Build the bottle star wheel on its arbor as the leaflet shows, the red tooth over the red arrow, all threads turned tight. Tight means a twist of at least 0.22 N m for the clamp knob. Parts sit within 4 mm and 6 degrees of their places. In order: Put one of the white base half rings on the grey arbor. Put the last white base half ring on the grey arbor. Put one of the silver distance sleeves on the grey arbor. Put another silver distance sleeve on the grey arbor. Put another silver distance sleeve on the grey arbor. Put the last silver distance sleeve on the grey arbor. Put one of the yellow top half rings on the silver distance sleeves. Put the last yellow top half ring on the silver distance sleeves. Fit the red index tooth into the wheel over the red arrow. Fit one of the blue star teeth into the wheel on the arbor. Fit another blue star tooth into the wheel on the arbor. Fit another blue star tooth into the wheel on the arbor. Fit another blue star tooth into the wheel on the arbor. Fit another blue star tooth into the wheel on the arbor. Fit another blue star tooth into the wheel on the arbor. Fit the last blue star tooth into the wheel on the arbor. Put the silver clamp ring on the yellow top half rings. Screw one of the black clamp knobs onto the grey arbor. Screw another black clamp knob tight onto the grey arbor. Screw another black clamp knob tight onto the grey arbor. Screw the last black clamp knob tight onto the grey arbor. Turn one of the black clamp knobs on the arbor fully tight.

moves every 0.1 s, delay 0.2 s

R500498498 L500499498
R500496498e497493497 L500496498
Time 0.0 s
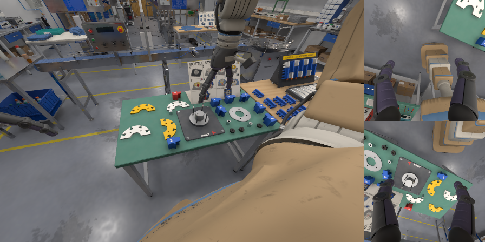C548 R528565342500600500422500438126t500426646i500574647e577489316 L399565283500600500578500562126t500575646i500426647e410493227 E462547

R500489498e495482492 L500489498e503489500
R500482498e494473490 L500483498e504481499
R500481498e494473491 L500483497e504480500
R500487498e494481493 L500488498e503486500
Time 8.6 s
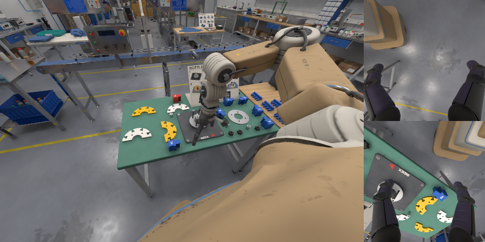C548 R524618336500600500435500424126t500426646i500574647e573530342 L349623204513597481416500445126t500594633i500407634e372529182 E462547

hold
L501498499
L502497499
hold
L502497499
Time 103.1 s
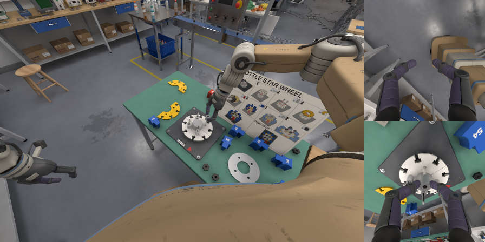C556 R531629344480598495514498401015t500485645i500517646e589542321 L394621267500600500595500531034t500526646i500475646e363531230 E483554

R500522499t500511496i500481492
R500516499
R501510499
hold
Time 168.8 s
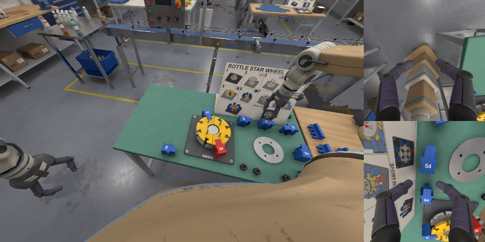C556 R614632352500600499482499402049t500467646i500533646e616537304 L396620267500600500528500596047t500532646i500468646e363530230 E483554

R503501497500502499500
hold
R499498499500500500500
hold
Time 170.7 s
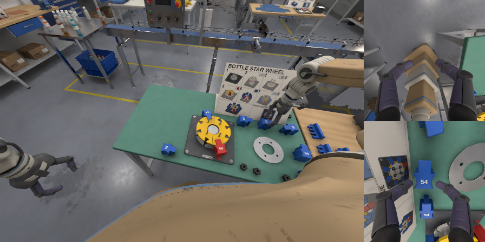C556 R619640349500600499476499403049t500467646i500533646e618542303 L396620267500600500528500596047t500532646i500468646e363530231 E483554

R500506498t500502500i500497500
R500502499t500510498i500485497
Rt500505500i500496500
Ri500497501
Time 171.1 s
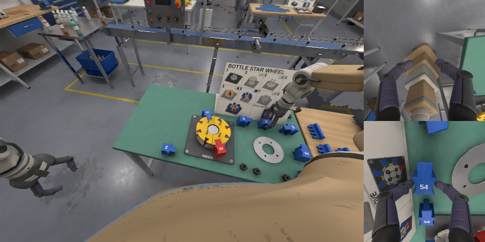C556 R618645349500600500476500403043t500470646i500530646e617544303 L396620267500600500528500596047t500532646i500468646e363530230 E483554

Rt500505499i500492499
Rt500514495i500477492
Rt500523491i500465484
Rt500524490i500465483
R499498499t500523491i500467485
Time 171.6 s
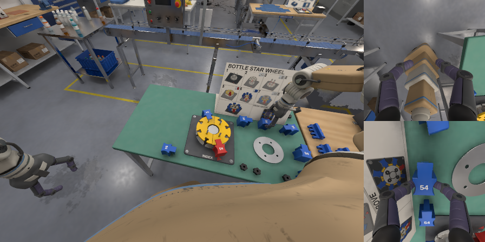C556 R619646349500600500476500403033t500475645i500524646e617544303 L396620267500600500528500596047t500532646i500468646e363530231 E483554

Rt500516495i500476491
Rt500511497i500483495
hold
R499497499
R499489498
R497480498500499500500
R491473495500497500500
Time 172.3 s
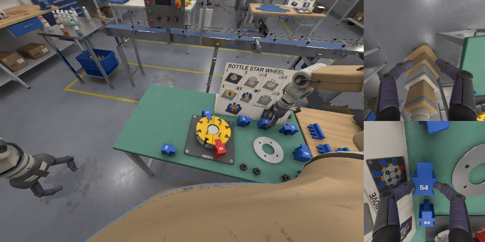C556 R618646349500600500476500403033t500474645i500524646e617544303 L396620267500600500528500596047t500532646i500468646e363530231 E483554

R483468491500494500500t500513497i500481494
R469464486500489500500t500515495i500477491
R456463482500484500500t500518494i500473490
R449470479499482500500t500521492i500470487
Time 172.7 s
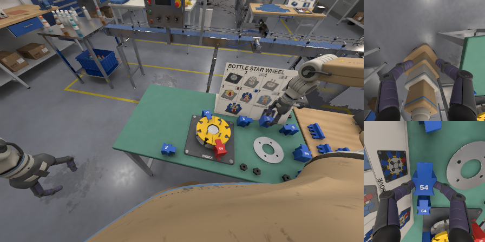C556 R615636347500600501480501402033t500474646i500524646e621540299 L396620267500600500528500596047t500532646i500468646e363530230 E483554

R444475477499480500500t500523491i500467485
R442479476499479500500t500525490i500464483
R441481476499479500500e484483518
R442482475498479501500e476478523
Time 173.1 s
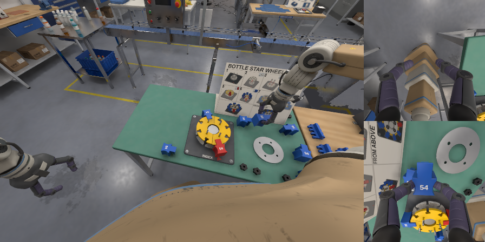C556 R595623339500600501506501400032t500475645i500524646e623536297 L396620267500600500528500596047t500532646i500468646e363530231 E483554

R442483475498479501500e472477525
R441487474499479501500e463479528
R442490474499479500500e458481529
R441493474499478501500e450484528
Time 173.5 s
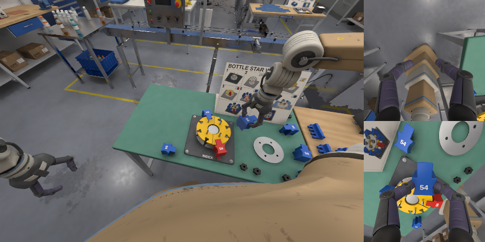C556 R570615329500600501537501407032t500475645i500523646e614528306 L396620267500600500528500596047t500532646i500468646e363530231 E483554

R440496474499478501500e445490527
R441499474499478501500e441495524
R443503475498479501500e439498519
R455511479499484500500
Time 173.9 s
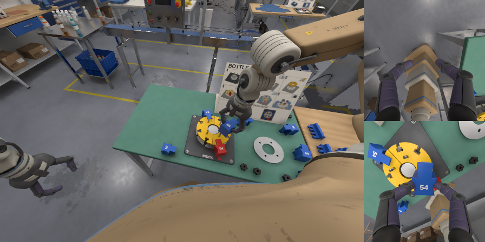C556 R545613318501600502564501423032t500475645i500523646e593521317 L396620267500600500528500596047t500532646i500468646e363530231 E483554

R468519485499489501500
R484523492500494501500
R495522496500497501500
R501512498
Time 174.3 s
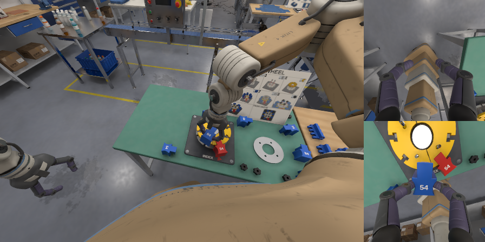C556 R526618310501600500581500441032t500475645i500523646e570523323 L396620267500600500528500596047t500532646i500468646e364530231 E483554

hold
hold
hold
hold
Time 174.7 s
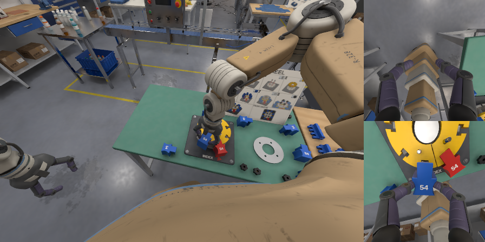C556 R524624309500600500583500444032t500475645i500523646e567528324 L396620267500600500528500596047t500532646i500468646e363530230 E483554

R501499500
R501500499501500500500
R500503498502501499500
R500505498502501499500
R500505499
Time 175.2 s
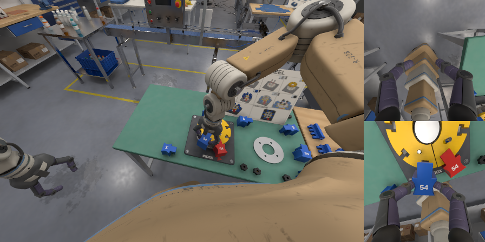C556 R524625309500600501583501444032t500475645i500523646e567528324 L396620267500600500528500596047t500532646i500468646e363530231 E483554

R501508499
R502513499
R501517500
R501519499
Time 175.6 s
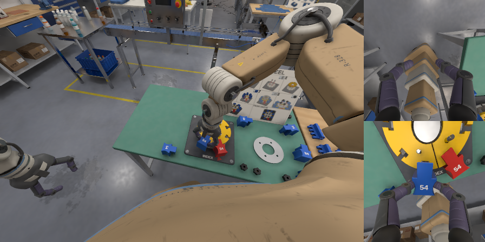C556 R524628309501600502582500443032t500475645i500523646e565530325 L396620267500600500528500596047t500532646i500468646e363530231 E483554

R501517499
R501513499
R501507499
R501502499
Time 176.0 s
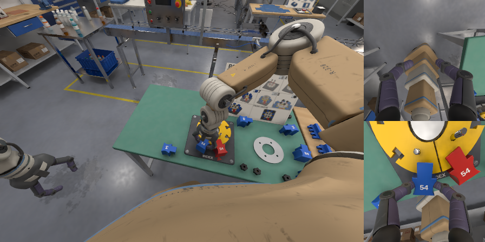C556 R524636309501600502582500443032t500475645i500523646e564537325 L396620267500600500528500596047t500532646i500468646e363530231 E483554

hold
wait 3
R502499499
hold
R502499499
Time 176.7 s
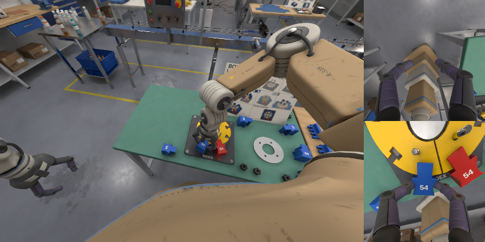C556 R524638309501600502582501443032t500475645i500523646e564539325 L396620267500600500528500596047t500532646i500468646e363530231 E483554

hold
hold
Rt500513496i500480493
Rt500501500i500499500
Rt500498500i500502500
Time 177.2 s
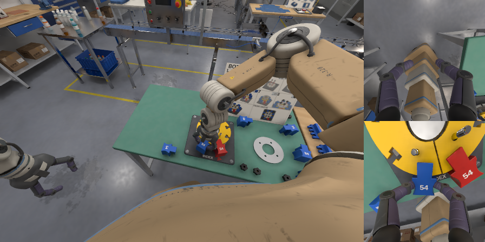C556 R524638309501600502582501443032t500475645i500523646e564539325 L396620267500600500528500596047t500532646i500468646e363530231 E483554

Rt500496500i500504500
Rt500494500i500506500
Rt500494500i500507500
Rt500497500i500505500
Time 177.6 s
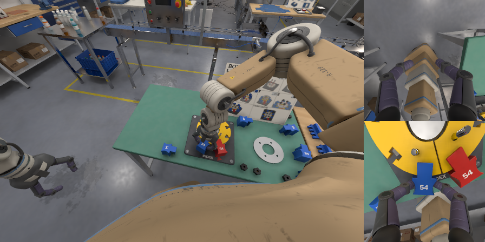C556 R524638309501600502582501443039t500471646i500527646e564539325 L396620267500600500528500596047t500532646i500468646e363530231 E483554

Ri500502500
R501494499
R501485499
R500479499500501500500
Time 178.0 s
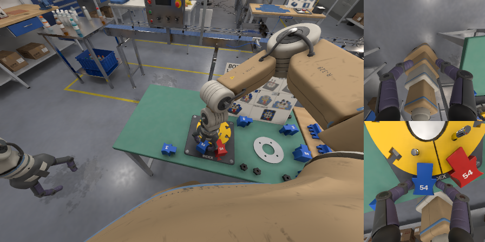C556 R524638309501600502582501443048t500467646i500532646e564539325 L396620267500600500528500596047t500532646i500468646e363530231 E483554

R496477500500503500500e498482499
R484483499500513500500t500499500i500501500e485486499
R468493499499526500500e467497497
R453501499499537500500
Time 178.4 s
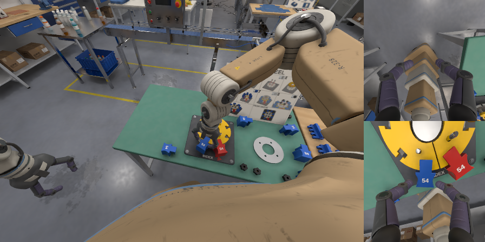C556 R522629309501600502580501439048t500467646i500532646e564533325 L396620267500600500528500596047t500532646i500468646e363530231 E483554

R444507498499543501500
R441509498500546501500
R443511498501545501500
R451510498501540502500
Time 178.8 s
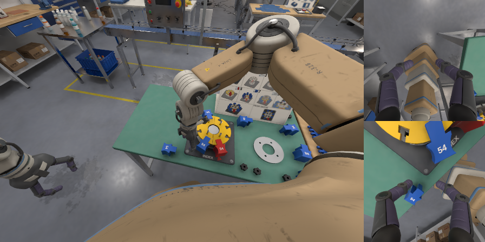C556 R501631308501600500534500406050t500466646i500533646e548535323 L396620267500600500528500596047t500532646i500468646e364530231 E483554

R463507498501530502500
R477504499501520501500
R491502499
hold
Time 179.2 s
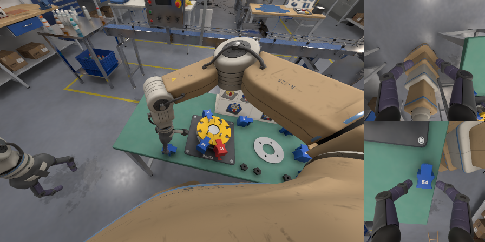C556 R482635307501600500482500402050t500466646i500533646e530542316 L396620267500600500528500596047t500532646i500468646e364530231 E483554

hold
R502498500500500501500
hold
hold
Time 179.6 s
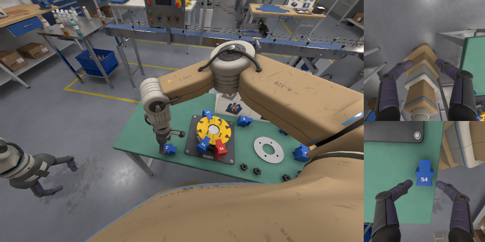C556 R480635307501600500478500402050t500466646i500533646e528543314 L396620267500600500528500596047t500532646i500468646e364530231 E483554

R501499499
R501500499
R502507499
R502514499
R502515499
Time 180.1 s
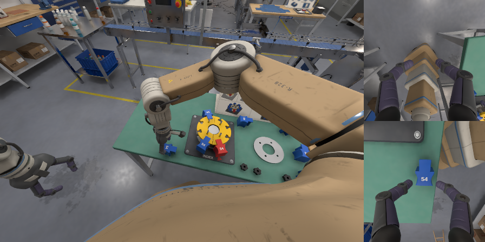C556 R480636307500600500478500402050t500466646i500533646e528543315 L396620267500600500528500596047t500532646i500468646e364530231 E483554

R502513499
R502512498
R501511499t500505500i500495500
R501507499t500502500i500497500
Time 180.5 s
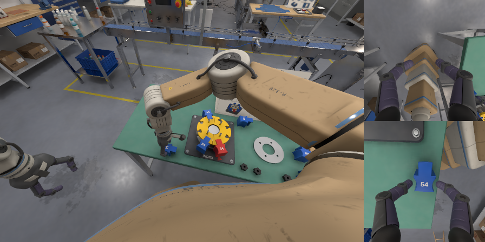C556 R481643307500600500478500402050t500466646i500533646e527548314 L396620267500600500528500596047t500532646i500468646e364530231 E483554

R501503499t500510498i500485497
Rt500505500i500496500
Ri500497501
Rt500504499i500493499
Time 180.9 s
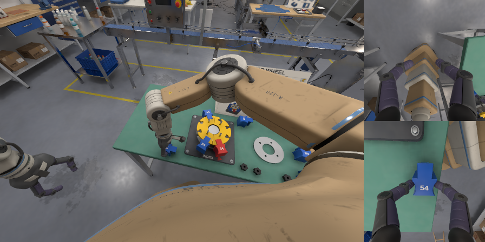C556 R480646307500600500478500402036t500472645i500525645e527550313 L396620267500600500528500596047t500532646i500468646e364530231 E483554

Rt500514495i500477492
Rt500523491i500465484
Rt500524491i500465484
Rt500523492i500468486
Rt500516495i500477492
Rt500511497i500484495
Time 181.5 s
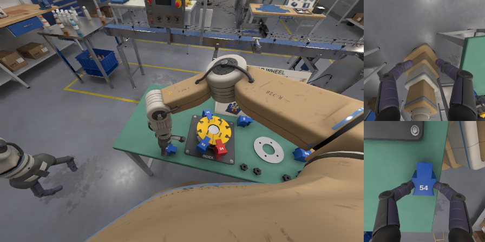C556 R480646307500600500478500402032t500475645i500523646e527550313 L396620267500600500528500596047t500532646i500468646e364530231 E483554

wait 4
R502499499
hold
hold
R503489500
R506479501500499500500
R514475506500495500500
R524474512500492500500t500513497i500482494
R536470519500488500500t500515495i500478492e534473517
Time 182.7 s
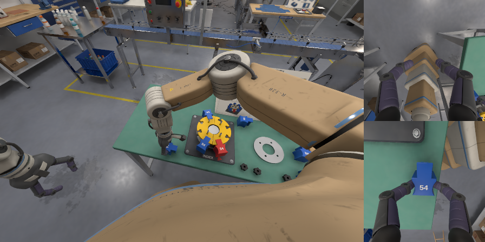C556 R481642308500600500478500402033t500474645i500524646e528547314 L396620267500600500528500596047t500532646i500468646e364530231 E483554

R545466524500485500500t500518494i500474490e542463516
R548465526500484500500t500521493i500471488e544459511
R548466525499484499500t500523491i500468485
R541475521499486499500t500525490i500464483
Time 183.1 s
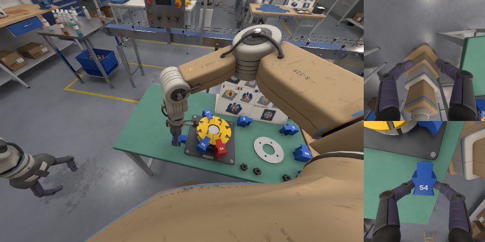C556 R495630316499600501495501400032t500474645i500523646e543536321 L396620267500600500528500596047t500532646i500468646e364530231 E483554

R532487516500489500500
R519504509500494499500
R508515503500498499500
R501512500
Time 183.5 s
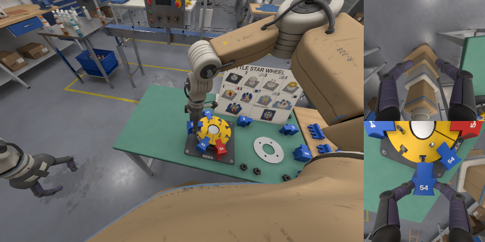C556 R513620326499600501517501401032t500475645i500523646e561526324 L396620267500600500528500596047t500532646i500468646e363530230 E483554

hold
hold
hold
R500501499500500499500
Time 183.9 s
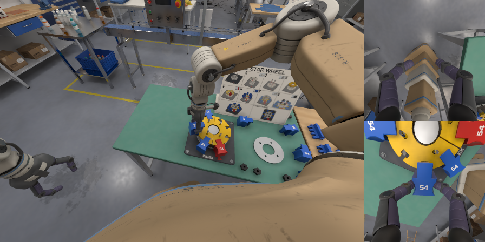C556 R513624326500600500518500402032t500475645i500523646e561528324 L396620266500600500528500596047t500532646i500468646e364530230 E483554

R499504499501500498500
R500505498501500498500
R501506498
R501510499
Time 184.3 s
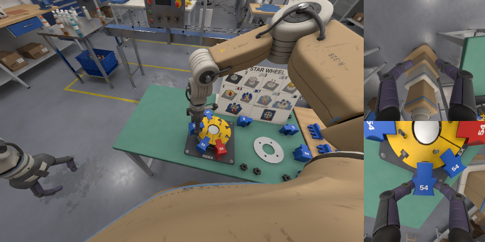C556 R513626326502600501518501402032t500475645i500523646e559529324 L396620267500600500528500596047t500532646i500468646e363530230 E483554

R501515500
R501519499
R502520499
R502515499
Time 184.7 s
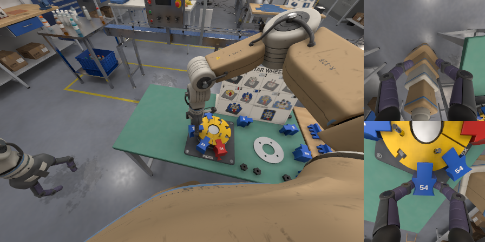C556 R513631326503600501518501402032t500475645i500523646e557532324 L396620267500600500528500596047t500532646i500468646e363530230 E483554

R501509499
R501504499
hold
hold
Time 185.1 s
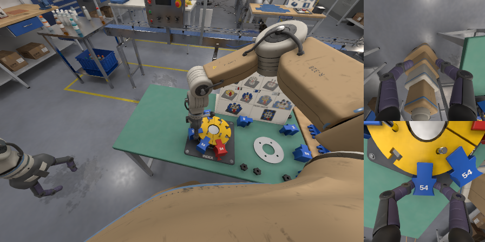C556 R513638326503600501518501402032t500475645i500523646e556537324 L396620266500600500528500596047t500532646i500468646e364530230 E483554

Rt500519493i500472488
Rt500507498i500490497
Rt500499500i500501500
Rt500497500i500503500
Rt500495500i500504500
Rt500494500i500507500
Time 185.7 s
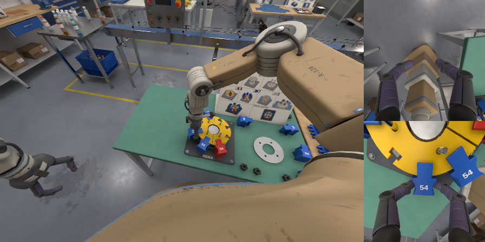C556 R513638326502600501518501402035t500473646i500525646e556538324 L396620267500600500528500596047t500532646i500468646e364530230 E483554

hold
Rt500498500i500504500
R502498499
R501490499
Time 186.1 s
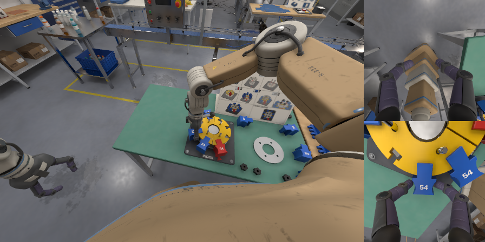C556 R513638326502600501518501402047t500467646i500531646e556538325 L396620267500600500528500596047t500532646i500468646e364530230 E483554

R501481499
R503477500
R507477501t500499500i500501500
R518477505500502500500e517481499
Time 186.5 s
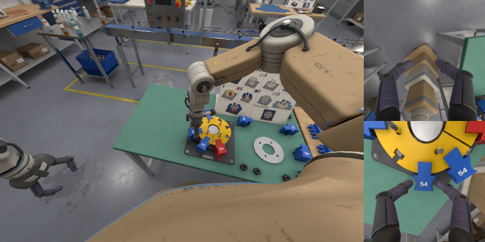C556 R513633326502600501518501402048t500467646i500532646e557535325 L396620267500600500528500596047t500532646i500468646e364530230 E483554

R531479510500504500500
R546484514499506500500
R557490518499508501500
R561496519499508501500
